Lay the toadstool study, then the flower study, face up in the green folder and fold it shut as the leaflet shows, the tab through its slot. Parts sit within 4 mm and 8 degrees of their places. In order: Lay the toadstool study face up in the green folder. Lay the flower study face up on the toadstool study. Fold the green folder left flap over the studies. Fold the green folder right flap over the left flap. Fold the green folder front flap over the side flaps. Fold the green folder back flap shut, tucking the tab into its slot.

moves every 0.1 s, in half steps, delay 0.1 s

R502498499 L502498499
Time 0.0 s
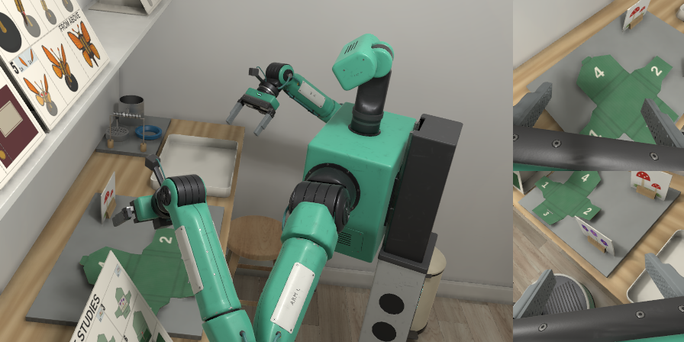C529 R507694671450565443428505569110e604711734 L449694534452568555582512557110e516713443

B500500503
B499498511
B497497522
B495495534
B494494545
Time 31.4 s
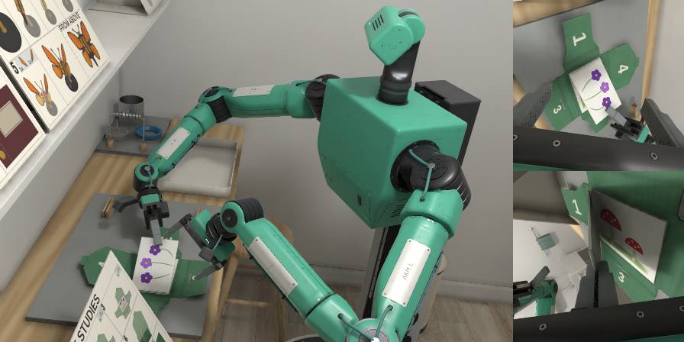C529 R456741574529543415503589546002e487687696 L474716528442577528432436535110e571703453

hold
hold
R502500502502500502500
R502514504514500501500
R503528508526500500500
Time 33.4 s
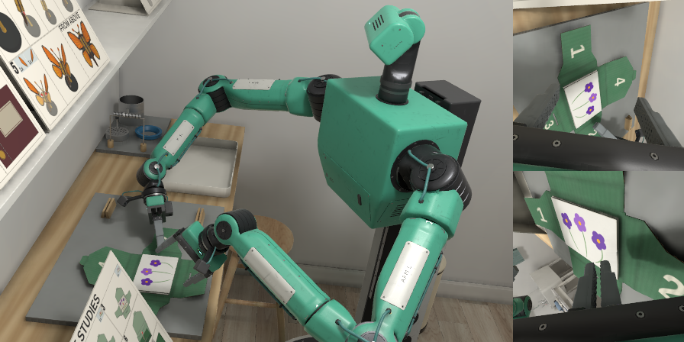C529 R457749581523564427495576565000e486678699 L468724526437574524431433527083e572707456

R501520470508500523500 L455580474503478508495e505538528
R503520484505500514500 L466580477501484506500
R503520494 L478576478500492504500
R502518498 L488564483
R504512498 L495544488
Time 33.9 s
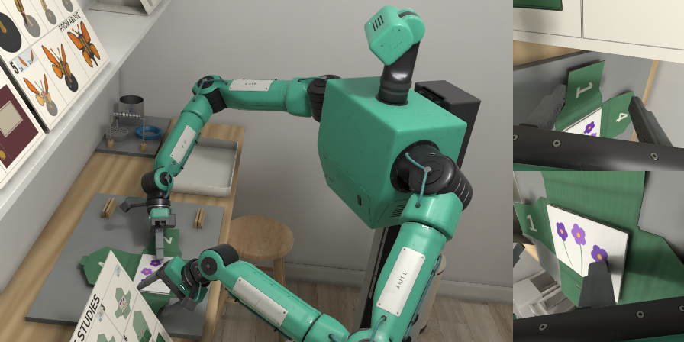C529 R457755576514570430485571568000e482677693 L458746519432571516431430517077e574716462

R504510500 L499522494
hold
hold
hold
L486502501
L472506503
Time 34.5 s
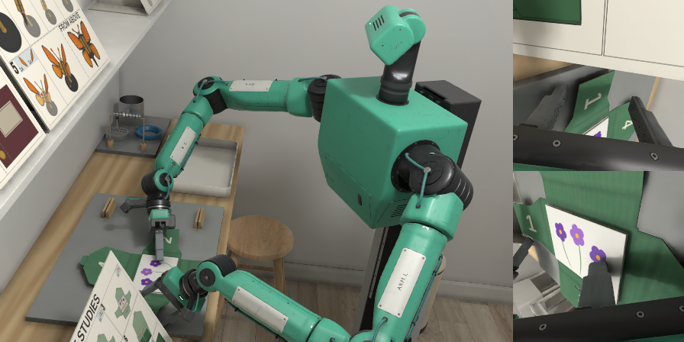C529 R457755576514570430485572568000e482678693 L458750518431571516431429517077e575718463

L472496505e471492511
L480480506e474488504
L491466509e478488502
R504508500 L498460518e480490504
L497448532500504500500
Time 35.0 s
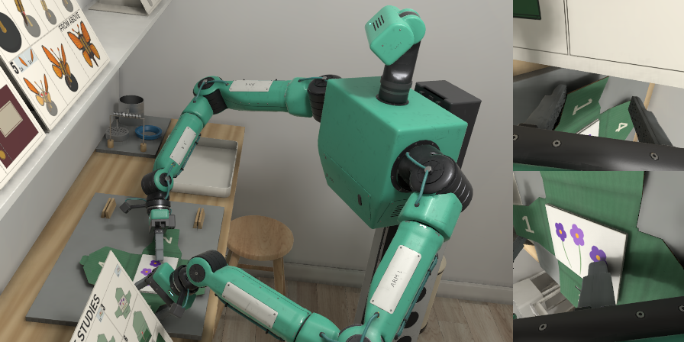C529 R457755576514570430485572568000e482678693 L452748520431571516431430517077e570717465

L496442547500508500500
L496444561500512500500
L496448571500516500500
L497456581500518500500e454484524
L496464587502518500500e453486530
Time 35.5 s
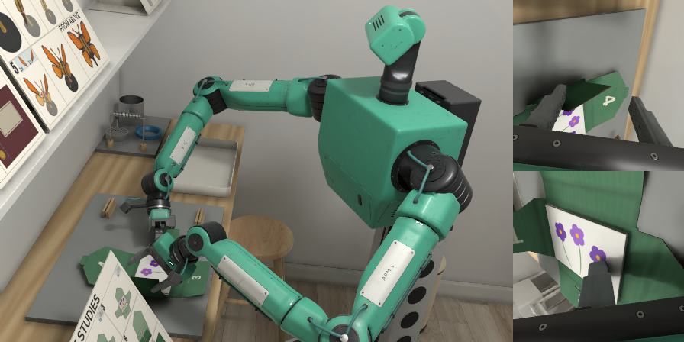C529 R457755576514570430485572568000e482678693 L451734533433571522433430523077e561713469

L498478591502516500500e455494538
L500486586500512500500e460500544
L501492572e470504541
L503496556e477506534
L505500530
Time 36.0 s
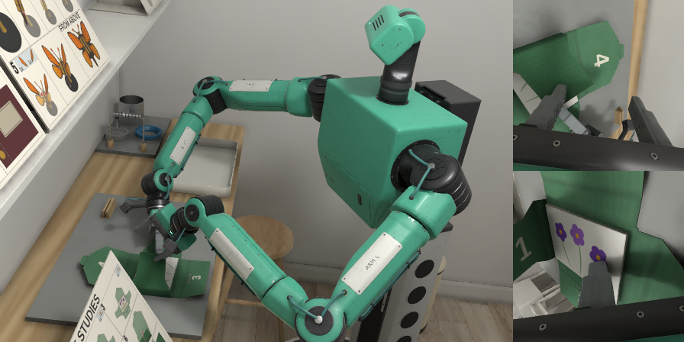C529 R457755576514570430485572568000e482678693 L450729556436571529436430530077e551712478

L503498508
hold
hold
hold
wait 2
L500500498
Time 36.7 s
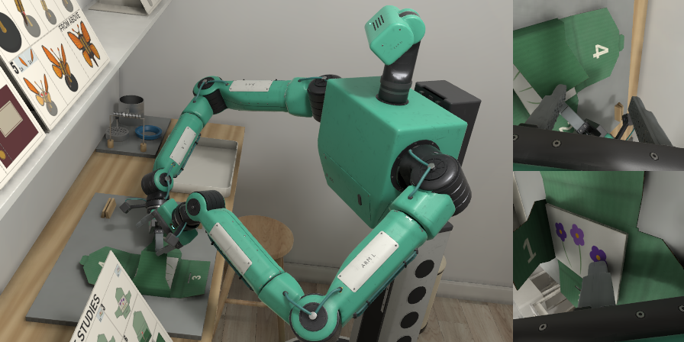C529 R457755576514570430485572568000e482678693 L451729560436571530436430530077e549713481

hold
L500500498
hold
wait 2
L501500508
L501500514
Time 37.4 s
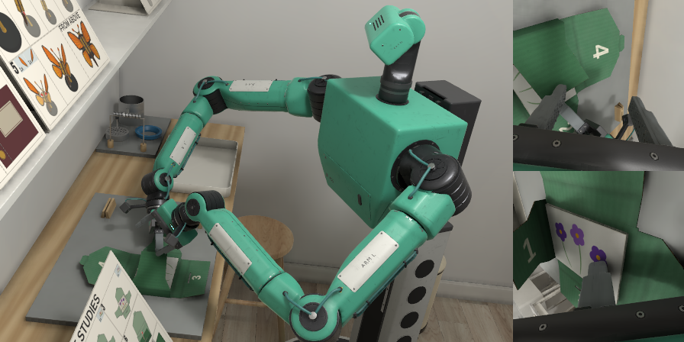C529 R457755576514570430485572568000e482678693 L450729560436571530435430530077e549713481

L503506508
L502512496
L503518488
L503516486500502500500
L501512490
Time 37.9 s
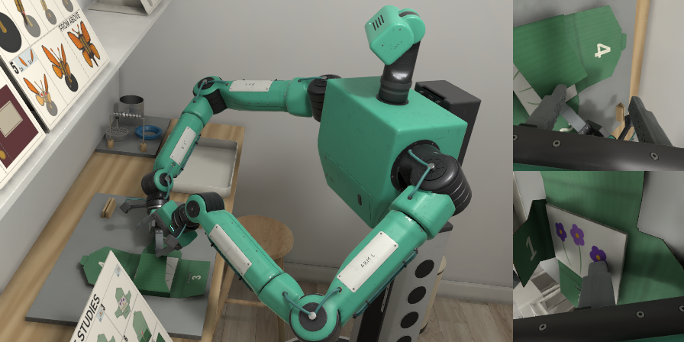C529 R457755576514570430485572568000e482678693 L450731561436571530436430530077e550714482

L502506496500500500482
L510518499
L516534501500500500463
L520544496500502502500
L522544494500506502460
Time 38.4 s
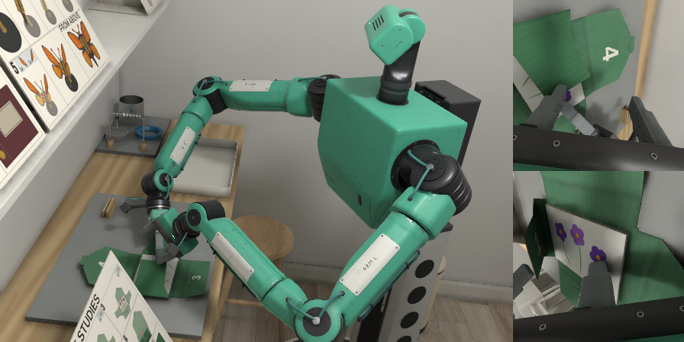C529 R457755576514570430485572568000e482678693 L451735559436571530436430530077e553716481

L521542490502508504460e526510482
L519542488502510504460
L519542486502512504471
L519540488500512502500
L513536491500506502500
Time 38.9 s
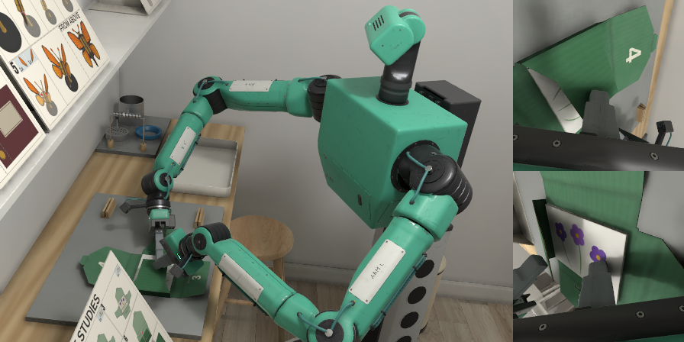C529 R457755576514570430485572568000e482678693 L457748557437569536440428534000e560720477

L505528493
L502516496
hold
hold
hold
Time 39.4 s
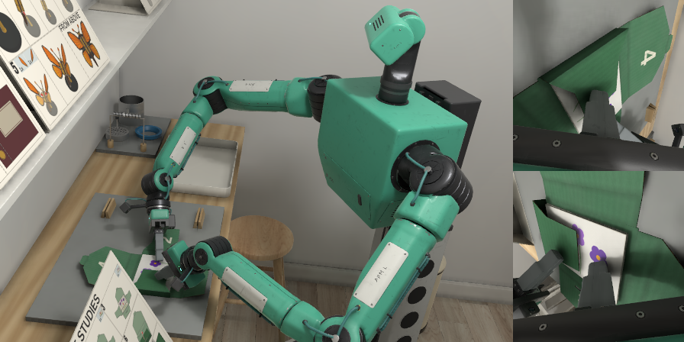C529 R457755576514570430485572568000e482678693 L458754556437568537442427536000e563722476

L503498506
L503498510
L501506510
R504504500 L500512504
R504486502 L502510500
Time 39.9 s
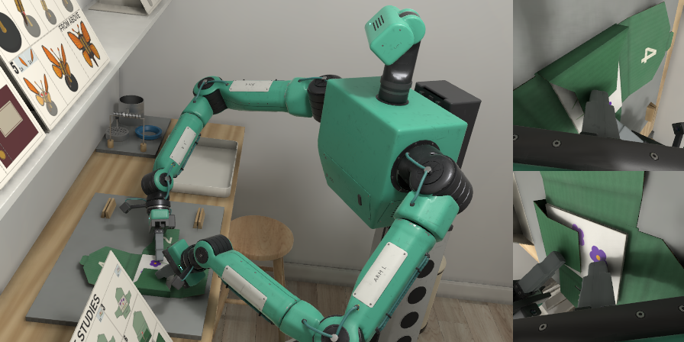C529 R457755576514570430485572568000e482678693 L458755557437568537442427536000e563722477

R503468508
R499460536504500500500
R498466566506500501500
R498476591506500501500
R495482603506500501500e540468565
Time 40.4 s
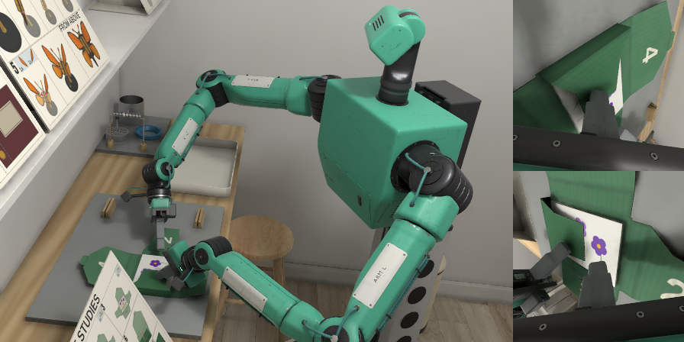C529 R457748583514572432485570570000e485673699 L458755557437568538442427536000e563723477

R496488607506500501500e544472562
R495492603506500501500
R497512595506500499500
R497530581506500499500
R497542556
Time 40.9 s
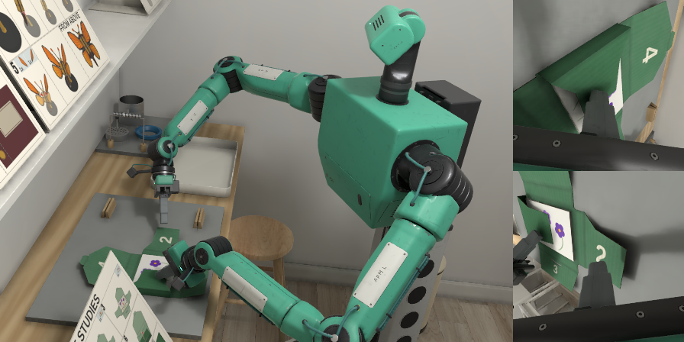C529 R456747610512575435484566574000e497667715 L458755557437568537442427536000e564723477

R499538530
R501524512
hold
hold
hold
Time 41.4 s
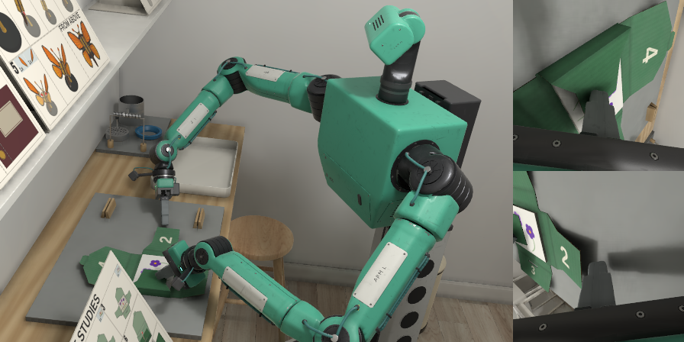C529 R455755618512576437484565575000e500668718 L458755557437568537442427536000e564723477

R499504488
R498510476
R499500472
R502484474
R501466472504500502500
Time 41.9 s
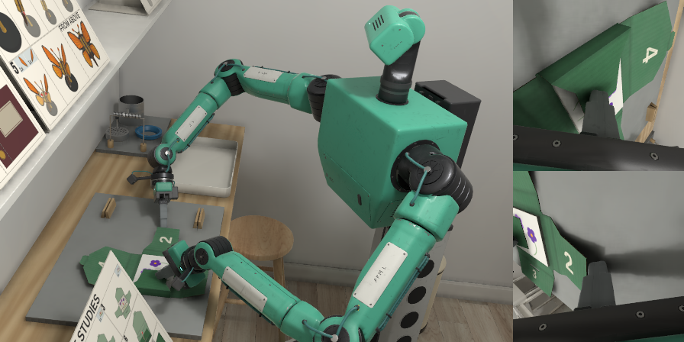C529 R455755614513576437484565575000e498670715 L458755557437568537442427536000e564723477

R501454468510500503500
R500446458518500504500
R499446446525500506500e458466460
R498450438529500505500
R498456436531500507500 L502506498
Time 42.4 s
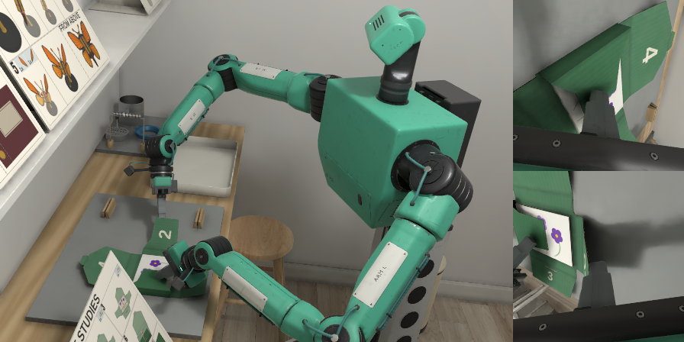C529 R454743603510585448482552583000e492664710 L458755557437568537442427536000e564723477

R498464436533500507500
R498470434535500509500
R498478432537500509500
R498484434535500507500
R498490430533500507500
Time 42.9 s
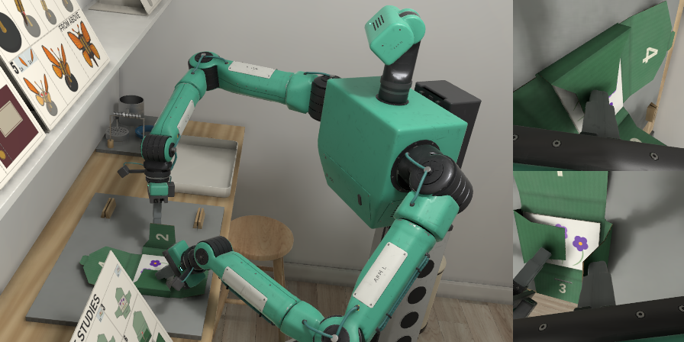C529 R453736586504597477480523595000e476657688 L458755557437568538442427536000e564723477

R500494432531500507500e462476375 Le498500502
R500496440525500506500
R500496456516500505500
R502498478508500503500
R501498492
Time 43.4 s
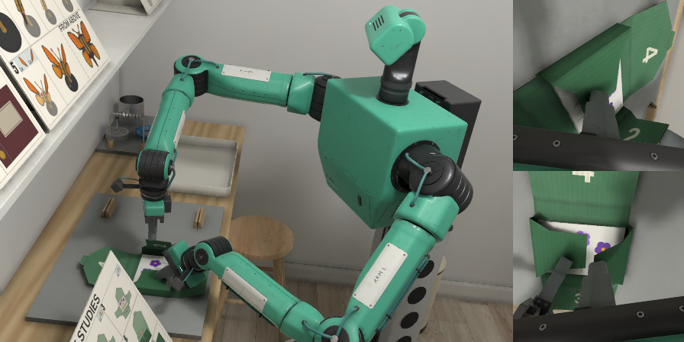C529 R453735572500600499479501598000e468652661 L458755557437568538442427536000e563723478

R500498500500500500500
hold
R502500500
R502508502
R503514506
